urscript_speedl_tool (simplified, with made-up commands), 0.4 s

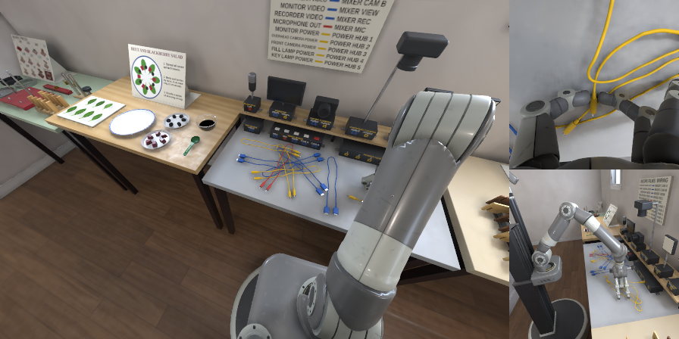R 554 697 417, 5 100 -2, 90 -6 -43, 12, tips 0 -18 157, 30 125 157, 0 17 159, -30 125 157. Base. Head 16 52. Camera 701, 0 79 62, 100 0 0

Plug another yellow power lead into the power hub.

speedl(in_tool([0.000, 0.001, 0.001, 0.00, 0.00, 0.00]), a=5)
rq_move(246)
set_thumb([0.000, 0.014, 0.000])
set_index([0.000, 0.000, 0.000])
set_middle([0.000, -0.001, -0.001])
set_ring([0.000, 0.000, 0.000])
set_base([0.000, 0.000, 0.000])
set_head([0.00, 0.00])
